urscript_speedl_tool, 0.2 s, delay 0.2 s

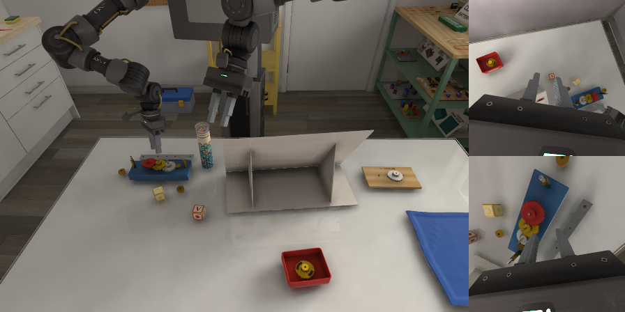R -324 676 855, -3 97 -25, -60 18 78, 35. L -62 413 627, -31 81 -50, -85 0 53, 29. Base. Camera 758, -3 65 76, 100 5 0

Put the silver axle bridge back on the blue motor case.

speedl(in_tool([-0.035, 0.046, 0.058, -0.37, -0.08, 1.03]), a=5) # right
rq_move(173) # right
speedl(in_tool([0.000, 0.000, 0.000, 0.00, 0.00, 0.00]), a=5) # left
rq_move(187) # left
set_base([0.000, 0.000, 0.00])
